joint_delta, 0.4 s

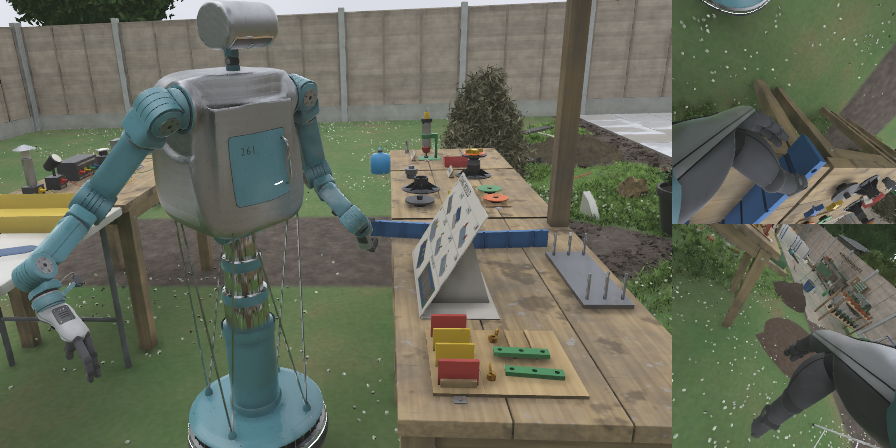R joints -35 20 53 88 77 -58 -64, 146 -572 7, 0 0 -100, 100 0 0, 96, tips 15 -12 123, 21 106 124, 4 106 125. L joints -11 23 -22 99 -25 -110 -52, 176 433 21, -28 96 0, 0 0 100, 57, tips 15 -10 125, 21 -83 126, 5 -82 125. Torso joints 368. Base. Camera 1249 -966 655, -63 71 -32, 76 65 -4

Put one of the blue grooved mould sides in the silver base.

L449527581652601496459474t500486500i500513500m500512500
